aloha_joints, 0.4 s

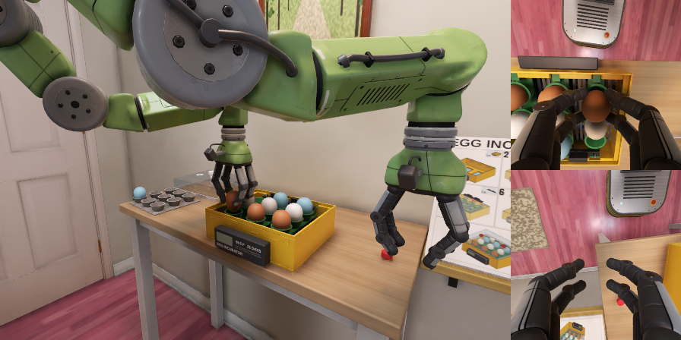R joints 24 -32 67 63 139 120 25, 396 -338 125, 0 0 -100, 0 100 0, 31, tips 18 -24 147, 18 23 147, -18 24 147, -18 -24 147. L joints -23 -21 45 78 134 127 73, 398 65 110, -1 1 -100, -10 99 1, 22, tips 19 19 146, 18 -19 146, -18 -19 146, -18 19 146. Torso joints 847. Base. Camera -21 -409 320, 71 67 -21, 69 -73 0
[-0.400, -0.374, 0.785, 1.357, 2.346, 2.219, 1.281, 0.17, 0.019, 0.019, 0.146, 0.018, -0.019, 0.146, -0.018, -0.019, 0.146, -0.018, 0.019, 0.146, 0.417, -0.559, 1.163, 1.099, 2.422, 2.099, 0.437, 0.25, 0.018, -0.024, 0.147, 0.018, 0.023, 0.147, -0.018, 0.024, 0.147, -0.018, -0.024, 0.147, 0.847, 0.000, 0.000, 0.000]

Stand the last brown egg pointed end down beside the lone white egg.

[-0.397, -0.352, 0.723, 1.350, 2.401, 2.135, 1.331, 0.06, 0.018, 0.012, 0.144, 0.019, -0.008, 0.143, -0.017, -0.010, 0.143, -0.017, 0.009, 0.143, 0.418, -0.558, 1.163, 1.098, 2.423, 2.099, 0.436, 0.25, 0.018, -0.023, 0.147, 0.018, 0.023, 0.147, -0.018, 0.023, 0.147, -0.018, -0.023, 0.147, 0.848, 0.000, 0.000, 0.000]
